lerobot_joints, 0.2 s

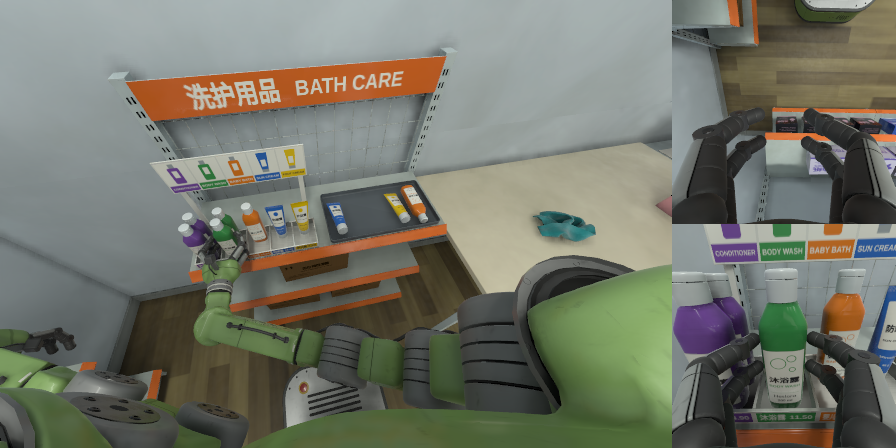R joints -65 9 36 45 75 76 -23, 532 235 86, 99 1 -10, 1 -100 0, 51, tips 18 -34 146, 18 33 146, -18 33 147, -18 -33 147. L joints 63 -8 86 34 59 -146 -4, 286 596 76, 0 0 -100, -100 0 0, 42, tips 19 29 146, 18 -29 147, -18 -29 146, -18 29 147. Torso joints 690. Base. Camera 104 -12 665, 58 -13 -80, -21 -98 0
{"right_j1.pos": -64.9, "right_j2.pos": 8.7, "right_j3.pos": 35.5, "right_j4.pos": 45.2, "right_j5.pos": 74.7, "right_j6.pos": 76.0, "right_j7.pos": -23.2, "right_grip.pos": 40, "right_thumb_x.pos": 18.4, "right_thumb_y.pos": -33.8, "right_thumb_z.pos": 146.5, "right_index_x.pos": 18.4, "right_index_y.pos": 33.3, "right_index_z.pos": 146.4, "right_middle_x.pos": -18.4, "right_middle_y.pos": 33.4, "right_middle_z.pos": 146.5, "right_ring_x.pos": -18.4, "right_ring_y.pos": -33.3, "right_ring_z.pos": 146.5, "left_j1.pos": 62.9, "left_j2.pos": -7.6, "left_j3.pos": 86.0, "left_j4.pos": 33.6, "left_j5.pos": 59.0, "left_j6.pos": -146.2, "left_j7.pos": -4.3, "left_grip.pos": 34, "left_thumb_x.pos": 18.9, "left_thumb_y.pos": 29.0, "left_thumb_z.pos": 146.4, "left_index_x.pos": 18.4, "left_index_y.pos": -29.5, "left_index_z.pos": 146.7, "left_middle_x.pos": -18.4, "left_middle_y.pos": -28.9, "left_middle_z.pos": 146.5, "left_ring_x.pos": -18.4, "left_ring_y.pos": 29.2, "left_ring_z.pos": 146.6, "t1.pos": 690.1, "forward.pos": 0.0, "left.pos": 0.0, "turn_left.pos": 0.0}

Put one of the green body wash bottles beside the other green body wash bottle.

{"right_j1.pos": -66.3, "right_j2.pos": 7.0, "right_j3.pos": 36.6, "right_j4.pos": 46.4, "right_j5.pos": 74.2, "right_j6.pos": 77.8, "right_j7.pos": -24.3, "right_grip.pos": 44, "right_thumb_x.pos": 18.4, "right_thumb_y.pos": -35.6, "right_thumb_z.pos": 146.5, "right_index_x.pos": 18.4, "right_index_y.pos": 36.3, "right_index_z.pos": 146.3, "right_middle_x.pos": -18.4, "right_middle_y.pos": 36.4, "right_middle_z.pos": 146.5, "right_ring_x.pos": -18.4, "right_ring_y.pos": -36.8, "right_ring_z.pos": 146.5, "left_j1.pos": 62.9, "left_j2.pos": -7.7, "left_j3.pos": 86.1, "left_j4.pos": 33.6, "left_j5.pos": 59.0, "left_j6.pos": -146.2, "left_j7.pos": -4.3, "left_grip.pos": 34, "left_thumb_x.pos": 18.9, "left_thumb_y.pos": 28.8, "left_thumb_z.pos": 146.4, "left_index_x.pos": 18.4, "left_index_y.pos": -30.1, "left_index_z.pos": 146.7, "left_middle_x.pos": -18.4, "left_middle_y.pos": -28.7, "left_middle_z.pos": 146.4, "left_ring_x.pos": -18.4, "left_ring_y.pos": 29.1, "left_ring_z.pos": 146.5, "t1.pos": 690.1, "forward.pos": 0.0, "left.pos": -0.2, "turn_left.pos": 0.0}
